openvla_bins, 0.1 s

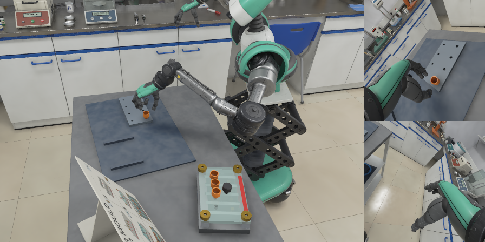R 30 -523 1716, -3 79 61, -100 -4 0, 96, tips 15 -12 123, 21 106 124, 4 106 125, -13 107 122, -28 104 102. L -142 -59 1301, -3 79 62, 99 12 -11, 37, tips 15 -21 124, 23 -73 126, 6 -73 125, -10 -40 66, -21 -39 59. Base. Camera 844, 3 -79 -61

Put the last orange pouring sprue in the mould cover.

128 128 128 128 128 128 255 128 128 128 128 128 128 128 128 128 128 128 128 128 128 128 127 130 132 128 128 128 101 128 128 128 128 128 128 128 128 128 128 128 128 128 128 128 128 128 128
